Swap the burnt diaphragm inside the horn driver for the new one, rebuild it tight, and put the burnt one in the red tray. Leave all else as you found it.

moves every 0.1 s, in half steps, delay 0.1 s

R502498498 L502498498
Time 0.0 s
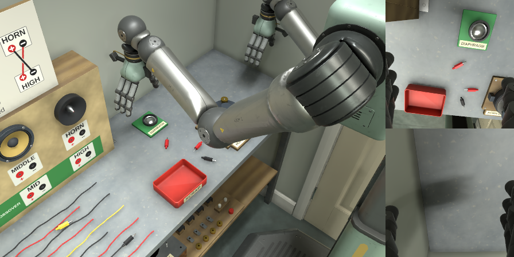C546 R570709553499600500439499421126t500425645i523574647m500574647r477574647e614680480 L463696475500600500562500578126t500576645i523426647m500426647r477426647e518664409

R495500490500510500500 L503508494
R486504477500524500500 L509524489
R482504471500534500500 L517532483
R480504472500538500500 L526530474
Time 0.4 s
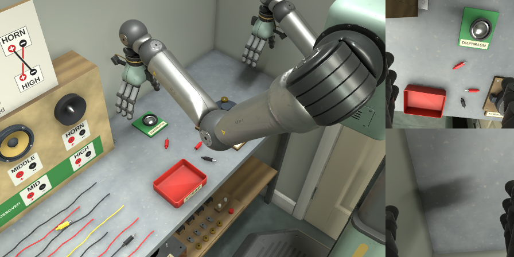C546 R568710550500600499429499429126t500425645i523574647m500574647r477574647e614681479 L464700474500600500562500578126t500576645i523426647m500426647r477426647e519665408

R482504475502538500500 L531526463
R484504475500538500500 L536526455
R486502479500536502500 L536524447
R489502483500536502500 L533520439
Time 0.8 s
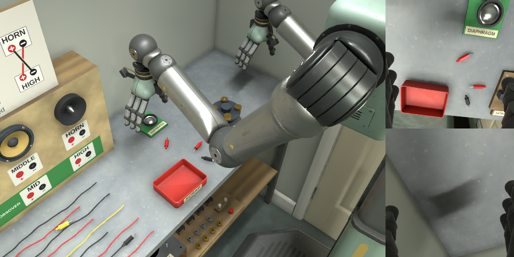C546 R564712545499600500411499455126t500425645i523574647m500574647r477574647e617682478 L472707465499600500562500578126t500576645i523426647m500426647r477426647e527673397

R491502483500536500500 L529518435
R491502485500538500500 L525516434
R493502489500538500500 L521512436
R495500490500536500500 L517508440
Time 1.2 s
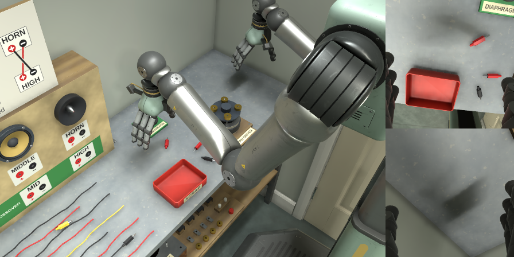C546 R562712542499600500402499479126t500425645i523574647m500574647r477574647e619682478 L477710452500600500562500578126t500576645i523426647m500426647r477426647e532678388

R497500492500536500500 L510506455
R498500496500536500500 L507504469
R500500498500526500500 L504502482
R500498498
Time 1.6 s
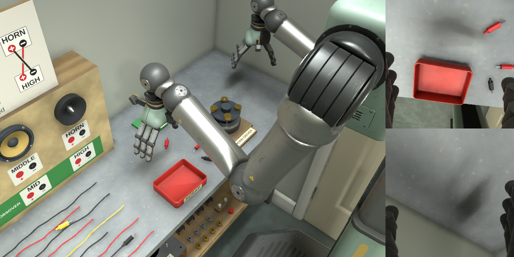C546 R561712541500600500400500506126t500425645i523574647m500574647r477574647e620682479 L479711444500600500562500578126t500576645i523426647m500426647r477426647e537681381

R500498498500502502500
hold
R502498498
hold
hold
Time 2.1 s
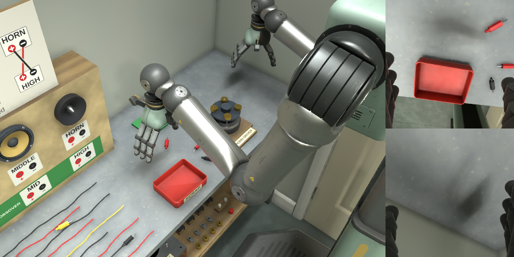C546 R561712541499600500400499508126t500425645i523574647m500574647r477574647e620682479 L479712443500600500562500578126t500576645i523426647m500426647r477426647e537681380

R504496496 L502496498
hold
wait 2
L502498498
R500486500e503486508 L502488498e502488504
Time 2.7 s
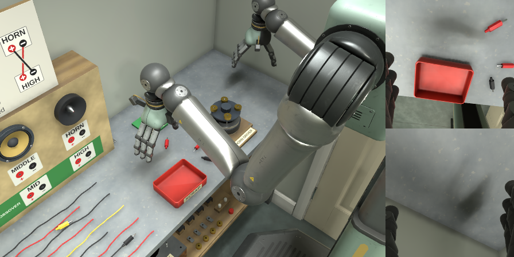C546 R561712541499600500400499508126t500425645i523574647m500574647r477574647e621682479 L479711443500600500562500578126t500576645i523426647m500426647r477426647e537681380

R500470498e503470508 L500470498e502470504
R502456498e498458502 L500456498e498458502
R504452498e498456500 L502452498e498456502
R502456498e498458502 L502458498e498458502
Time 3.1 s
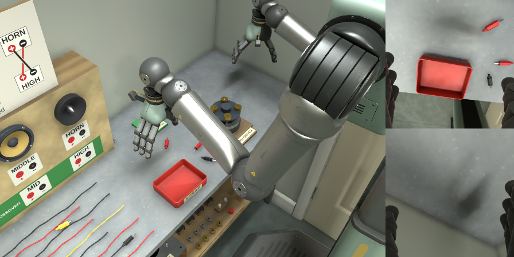C546 R561706541499600500400499508126t500425645i523574647m500574647r477574647e621676480 L479705443500600500562500578126t500576645i523426647m500426647r477426647e537676380

R500468498e498462500 L502468498e500464502
R500484500e498480500 L502484498e500480500
Re498496502 Le498496502
R502498498
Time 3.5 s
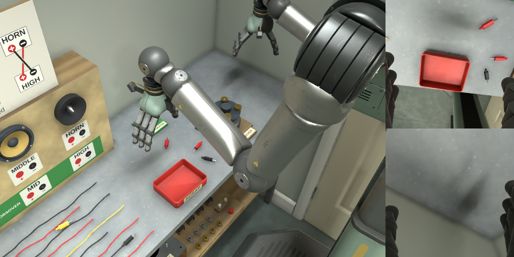C546 R561700541499600500400499508126t500425645i523574647m500574647r477574647e621669480 L479699443500600500562500578126t500576645i523426647m500426647r477426647e537668380

hold
hold
hold
B500503508
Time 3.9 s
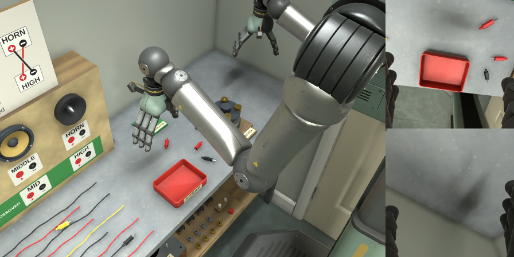C546 R561700541499600500400499508126t500425645i523574647m500574647r477574647e621669480 L479699443500600500562500578126t500576645i523426647m500426647r477426647e537669380

L500498498 B501510522
B502517539
R493496491502500498500 B502523551
B502527562
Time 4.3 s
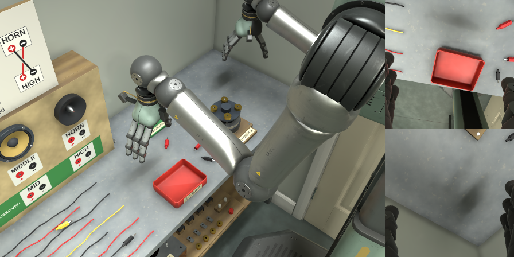C546 R547700534499600499400499500126t500425645i523574647m500574647r477574647e614669478 L473699429500600500556501583126t500576645i523426647m500426647r477426647e536669373

B502530567
R504496498 B502529567
B502527563
B502523555
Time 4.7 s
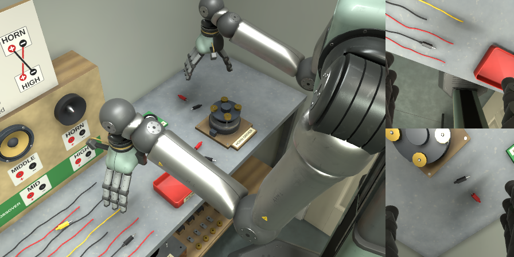C546 R513700508500600500402500480126t500425645i523574647m500574647r477574647e591669468 L462699391500600500538500593126t500576645i523426647m500426647r477426647e536669350

B502517540
B501511527
hold
hold
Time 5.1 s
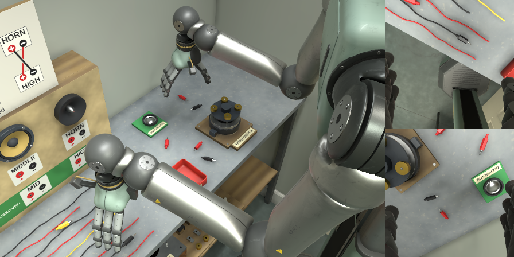C546 R498699492500600500405500469126t500425645i523574647m500574647r477574647e577669460 L460699370500600500527500596126t500576645i523426647m500426647r477426647e538669335

B500500500
Ri500503499r500503499
Ri500511495r500511495
Ri500517491r500517491
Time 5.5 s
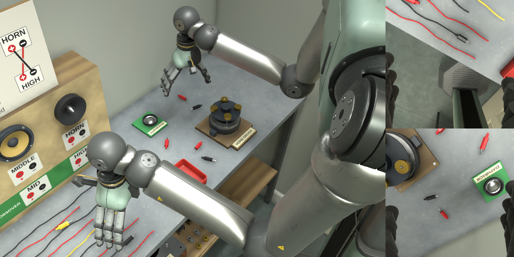C546 R498700493500600500405500469126t500425645i523575646m500574647r477575646e577669460 L460699371500600500528500596126t500576645i523426647m500426647r477426647e538669335

Ri500520489r500520489
hold
Ri500513491r500513491
Ri500507494r500507494
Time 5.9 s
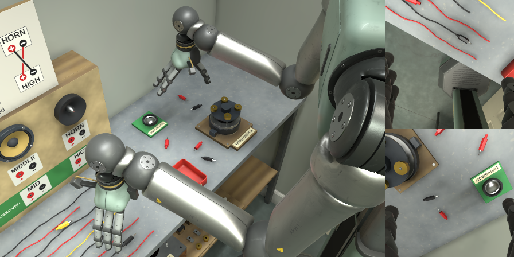C546 R498700493500600500405500469126t500424645i523596635m500574647r477596635e577669459 L460699370500600500527500596126t500576645i523426647m500426647r477426647e538669335

hold
Ri500504496r500504496
R502498498500510500500t500504500m500496500
R506496498500524500500t500507500m500493500
R508496499500534500500t500510500m500490500
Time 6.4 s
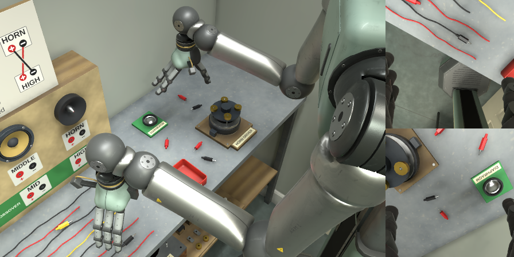C546 R498700493500600500404500472126t500425645i523599633m500573647r477599633e577669460 L460699371500600500528500596126t500576645i523426647m500426647r477426647e538669335

R510498499500536500500t500511500m500490500
R510500497500536500500t500510500m500489500
R512500497500536500500t500508500m500489500
R512500497500538500500t500506499m500489499
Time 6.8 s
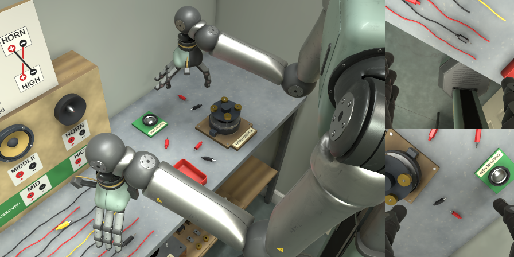C546 R500700493500600500400500498106t500437646i523599633m500561647r477599633e579669462 L460699371500600500528500596126t500576645i523426647m500426647r477426647e538669335

R512500497500536500500t500506499m500489499
R514502499500536500500t500506500m500489500
R516502499500538500500t500507500m500489500
R516502499500536502500t500508500m500488500
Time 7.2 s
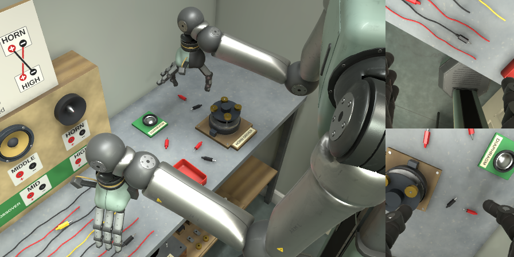C546 R502700492500600500404500526086t500444645i523599633m500548646r477599633e582669463 L460699371500600500528500596126t500576645i523426647m500426647r477426647e538669335

R518502496500534502500t500509500m500488500
R518504496500536500500t500509500m500488500
R518504496500536500500t500509500m500488500
R520504498500536500500t500509500m500495500
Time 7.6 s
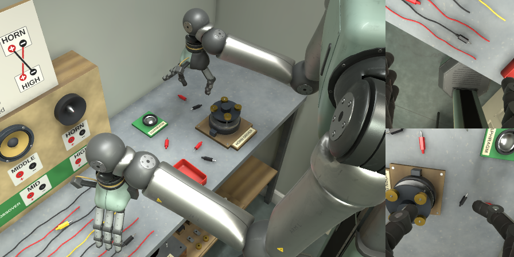C546 R506701492499600500417500555062t500453645i523599633m500533647r477599633e587669465 L460699371500600500528500596126t500576645i523426647m500426647r477426647e538669335

R520504498500536500500t500509500m500495500
R520504498500536500500t500509500m500497500
R522504496500536500500t500511500
R522506496500536500500t500512500
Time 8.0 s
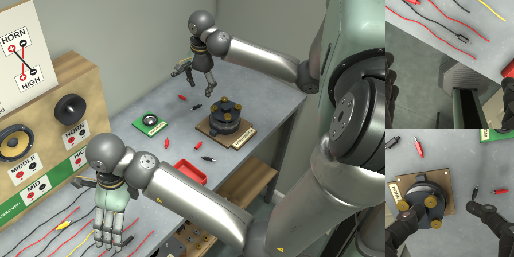C546 R509702492499600500432500574048t500461645i523599633m500527647r477599633e590669466 L460699371500600500528500596126t500576645i523426647m500426647r477426647e538669335

R520506498500536500500t500505499i500503497m500491498r500503497
R520506498500536500500t500516495i500501499m500475491r500501499
R520504498500536500500t500502499i500504496m500501500r500504496e517496515
R520504498500536500500t500502500i500504496r500504496
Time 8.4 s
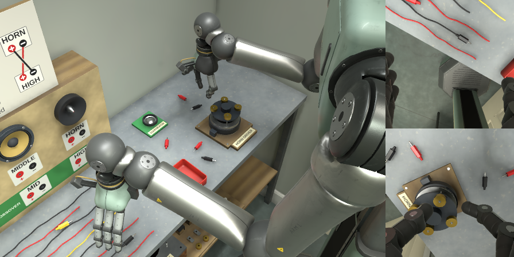C546 R514704492500600500455500590029t500471645i523598633m500518645r477598633e594669467 L460699371500600500528500596126t500576645i523426647m500426647r477426647e538669335

R520506498502536500500i500507494r500507494
R520506496500536500500m500507502
R518504496500538500500i500504496r500504496
R516504497500536500500
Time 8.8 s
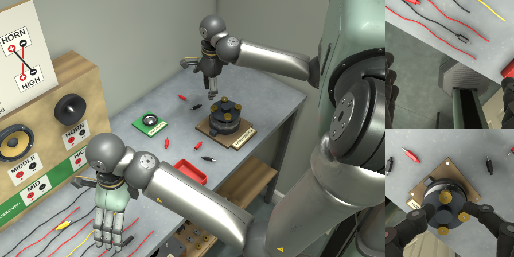C546 R518705492500600500482500598033t500473644i523601631m500525646r477601631e598668469 L460699371500600500528500596126t500576645i523426647m500426647r477426647e538669335

R516506499500536500500
R516506499500536500500
R514504497500536500500
R514504497500536500500i500501500r500501500
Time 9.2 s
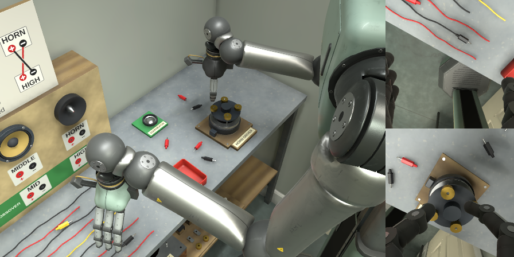C546 R521707491500600500510500599034t500473644i523602629m500525647r477602629e601667470 L460699371500600500528500596126t500576645i523426647m500426647r477426647e538669335

R514504497502536500500
R512504499502536500500
R510504499500536500500
R510506497500532500500
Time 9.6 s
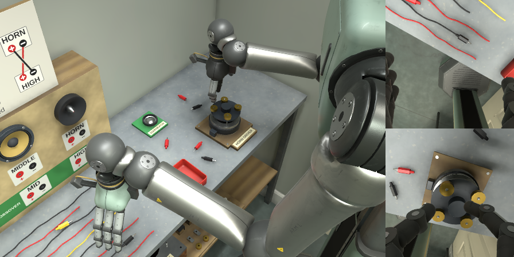C546 R524708491500600501538499593034t500473644i523603629m500525647r477603629e604667471 L460699371500600500528500596126t500576645i523426647m500426647r477426647e538669335

R508510497500530500500
R506508498500522500500
R502504498
hold
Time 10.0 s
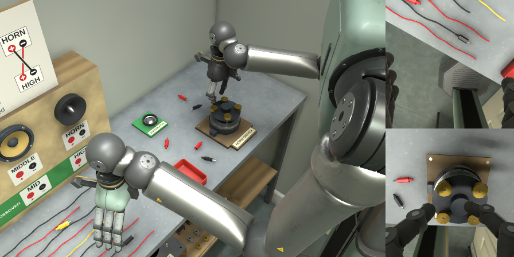C546 R525710491500600500557500582034t500473644i523603629m500525647r477603629e605667472 L460699371500600500528500596126t500576645i523426647m500426647r477426647e538669335

hold
R502500498
R498516498
R492534497498498502500
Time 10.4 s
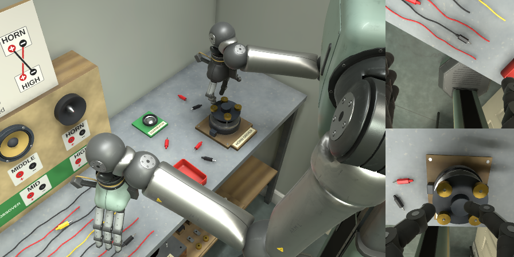C546 R525711491500600500557499582034t500473644i523603629m500525647r477603629e605667471 L460699371500600500528500596126t500576645i523426647m500426647r477426647e538669335

R490544495
R490546497
R494536499
R500524498
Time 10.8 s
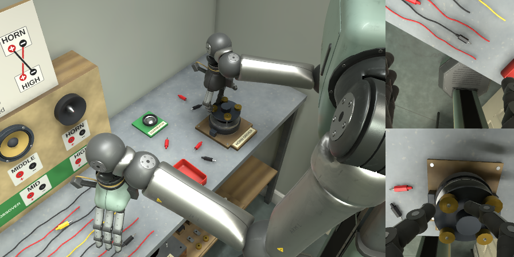C546 R522721491500600499556501583034t500473644i523603629m500525647r477603629e601669463 L460699371500600500528500596126t500576645i523426647m500426647r477426647e538669335

R502512500
R502502500
hold
R502502498
R502500498
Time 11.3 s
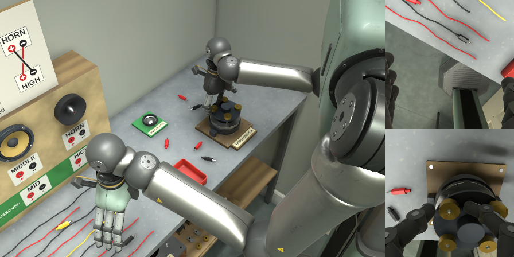C546 R522723491499600500557500582034t500473644i523603629m500525646r477603629e600670460 L460699371500600500528500596126t500576645i523426647m500426647r477426647e538669335

R502498498m500501501
R504494498500500500500
R504494498
hold
hold
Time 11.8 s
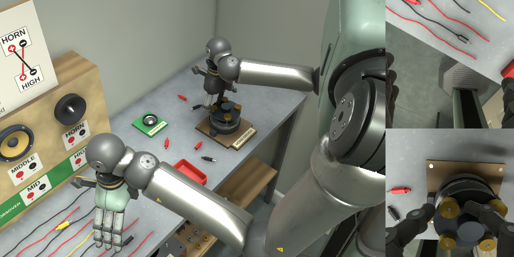C546 R523722490500600500556500583035t500473644i523603629m500526647r477603629e600670461 L460699371500600500528500596126t500576645i523426647m500426647r477426647e538669335

Rt500502501m500495500
Rt500504500m500494499
Rm500494499
Rt500505500m500494500
Rt500505500m500495500
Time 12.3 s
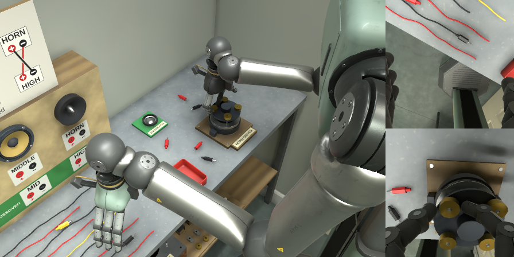C546 R523722490500600500557500582028t500475645i523603629m500521647r477603629e600670461 L460699371500600500528500596126t500576645i523426647m500426647r477426647e538669335

hold
R502498498t500501500m500498499
Rt500507497i500498502m500488495r500498502
Rt500513495i500495505m500477490r500495505
Rt500518492i500494505m500471486r500494505
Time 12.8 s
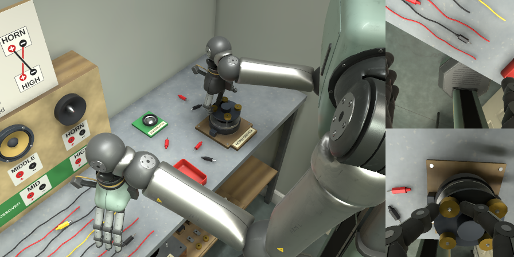C546 R523722490500600500557500582022t500479645i523603629m500519647r477603629e600670461 L460699371500600500528500596126t500576645i523426647m500426647r477426647e538669335

Rt500517493i500493505r500493505
Rt500518493i500494505r500494505
Ri500493505r500493505
Ri500493504r500493504
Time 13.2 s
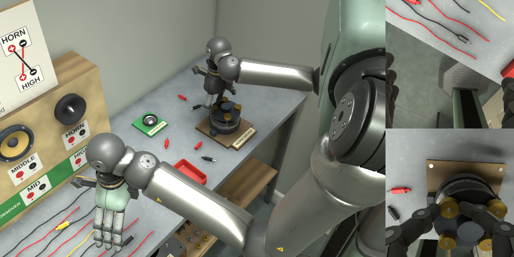C546 R523722490500600500556500583019t500480644i523595635m500517646r477595635e600670461 L460699371500600500528500596126t500576645i523426647m500426647r477426647e538669335

Rt500517493i500493504r500493504
Ri500493504r500493504
R502496498500496500500i500493504r500493504
R502496498500470500500
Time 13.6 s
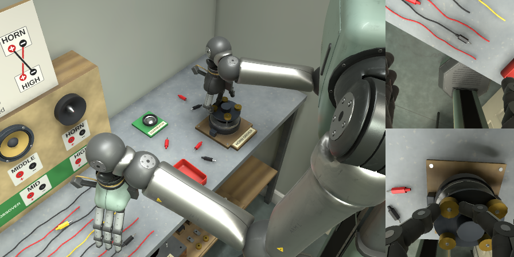C546 R523722490500600500556500583019t500480644i523587640m500517646r477587640e600670461 L460699371500600500528500596126t500576645i523426647m500426647r477426647e538669335

R502498498500440500500i500494503r500494503
R502498498500416500500
R502496498500412500500i500496502r500496502
R502498498500442500500
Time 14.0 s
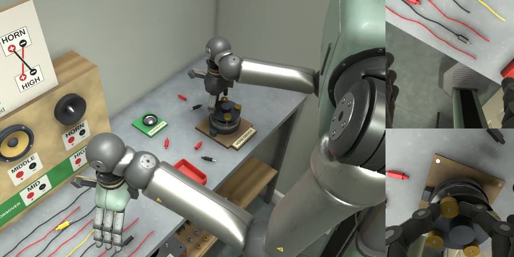C546 R523722491500600500519500598018t500480644i523580644m500516646r477580644e601670457 L460699371500600500528500596126t500576645i523426647m500426647r477426647e538669335

R502498498500480500500
hold
hold
Rt500509497m500486495
Rt500500501m500499500
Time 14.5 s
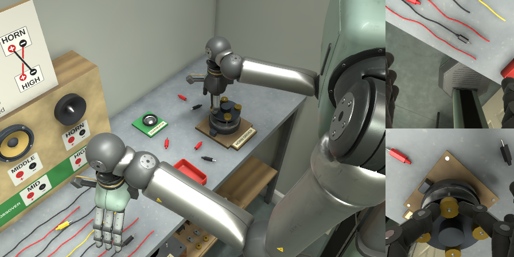C546 R523722490500600500494500600019t500480644i523578645m500517646r477578645e601671455 L460699371500600500528500596126t500576645i523426647m500426647r477426647e538669335

Rt500499500m500501500
hold
Rt500499499m500500499
Rm500500499
Rt500497500m500502500
Rt500497500m500502500
Rt500498500
Ri500509495m500502500r500509495
R492498497i500514492m500502500r500514492
R474496496t500499501i500517490r500517490
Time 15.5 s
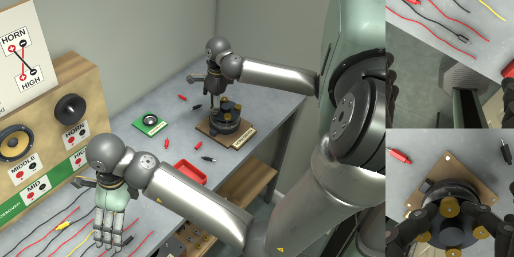C546 R523722490500600500494500600027t500476644i523579645m500521646r477579645e601671455 L460699371500600500528500596126t500576645i523426647m500426647r477426647e538669335

R470496507i500513491r500513491
R482496522i500511492r500511492
R516498525i500508493m500501500r500508493
R555498515i500506495r500506495
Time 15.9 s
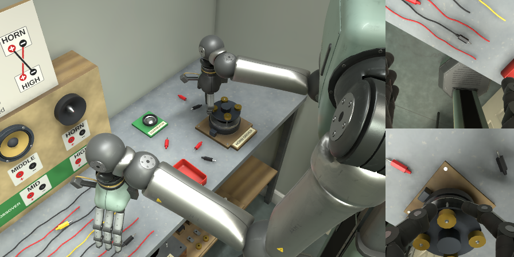C546 R517722492500600500494500600029t500475645i523596634m500523646r477596634e596671457 L460699371500600500528500596126t500576645i523426647m500426647r477426647e538669335

R567498488
R547500462e550494494
R498500450t500505499e513498509
R447500470t500502499e462502521
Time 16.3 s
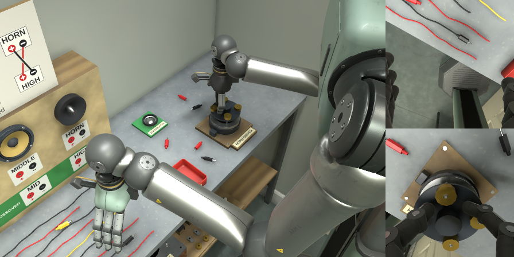C546 R527722488500600500494500600032t500474645i523602629m500523646r477602630e605670455 L461698370500600500528500596126t500576645i523426647m500426647r477426647e538669335

R435500510m500499500
R452498546m500492499
R505498556
R563496531
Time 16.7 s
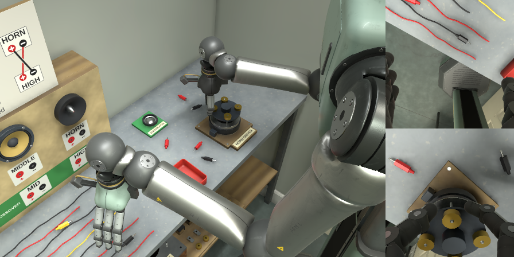C546 R517722492500600500494500600032t500475645i523602629m500525647r477602629e596671458 L460699371500600500528500596126t500576645i523426647m500426647r477426647e538668335

R579498487
R562500449t500508499
R499500436t500507499
R439502463t500503500
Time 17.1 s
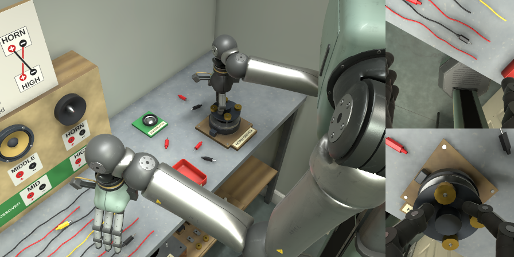C546 R528722489500600500494500600033t500473645i523602629m500523646r477602629e606670454 L460699370500600500528500596126t500576645i523426647m500426647r477426647e538669335

R426500508
R446498551t500499500m500489498
R503498564m500492499
R563496537m500498500
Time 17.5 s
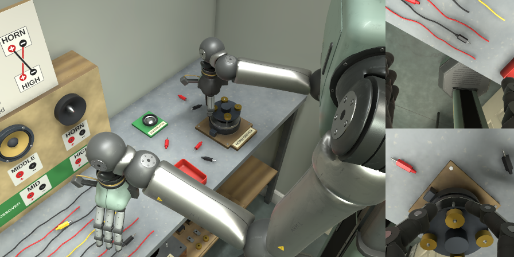C546 R517722491500600500494500600032t500476645i523602629m500525647r477602629e596671458 L460699371500600500528500596126t500576645i523426647m500426647r477426647e538668335

R579496487
R560498449t500508499
R499500436t500507499
R439502461t500503500
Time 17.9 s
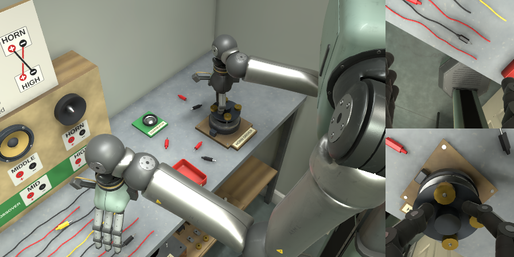C546 R528721489500600500494500600033t500472645i523602629m500523647r477602629e606670453 L460698370500600500528500596126t500576645i523426647m500426647r477426647e538669335

R424500508
R446498551m500489498
R505498562m500492498
R565496535m500498500
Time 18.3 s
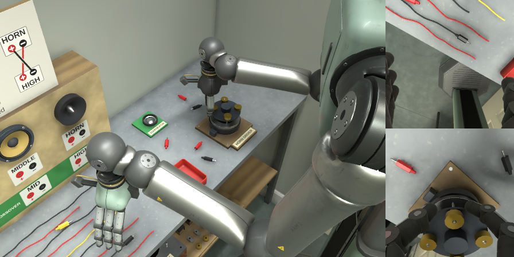C546 R517722491500600500494500600032t500475645i523602629m500525647r477602629e596671457 L460699371500600500528500596126t500576645i523426647m500426647r477426647e538668335

R579496489
R560500449t500508498
R499500436t500507498
R439502463t500502499
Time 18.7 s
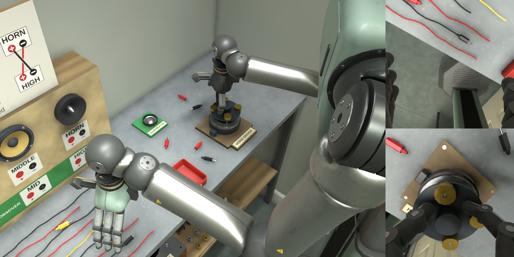C546 R528722489500600500494500600033t500473646i523602629m500523647r477602629e606670453 L460698370500600500527500596126t500576645i523426647m500426647r477426647e538669335

R424500508m500498499
R444498551m500489498
R505498562
R565496535m500498499
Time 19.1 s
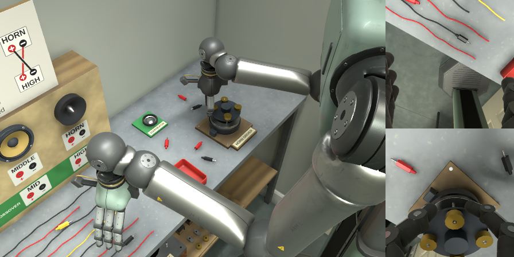C546 R517722491500600500494500600032t500475645i523602629m500525647r477602629e596671457 L460699371500600500528500596126t500576645i523426647m500426647r477426647e538668335

R579496489
R560498449t500508499m500501500
R497498436t500507499
R439502463t500503500
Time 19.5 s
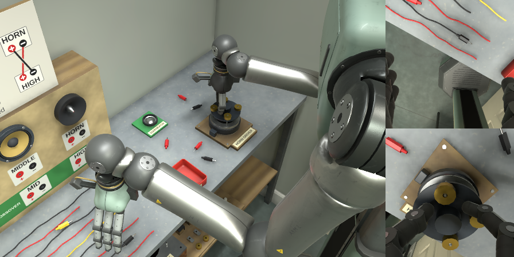C546 R528721489500600500494500600033t500472645i523602629m500523646r477602629e606670452 L460698370500600500527500596126t500576645i523426647m500426647r477426647e538669335

R424502508m500498500
R446500551m500488499
R505498562
R565494537m500498500
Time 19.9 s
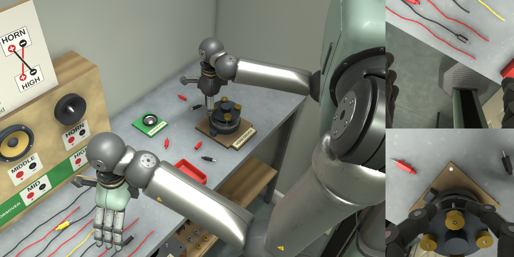C546 R517722491500600500494500600032t500475645i523602629m500525647r477602629e596671456 L460699371500600500528500596126t500576645i523426647m500426647r477426647e538668335

R579496487e563498481
R560500449e564494493
R499500436t500507498
R439500461t500503499
